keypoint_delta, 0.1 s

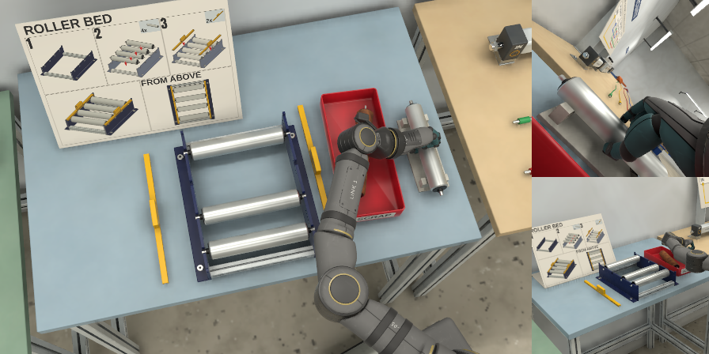R 362 1246 583, 43 90 9, 88 -44 18, 19, tips 13 17 104, 13 61 105, 5 36 58. Camera 1284, 1 93 38, 100 -1 0

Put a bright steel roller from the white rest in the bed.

R498473499512494504486507500t501520495i502482495m500500497
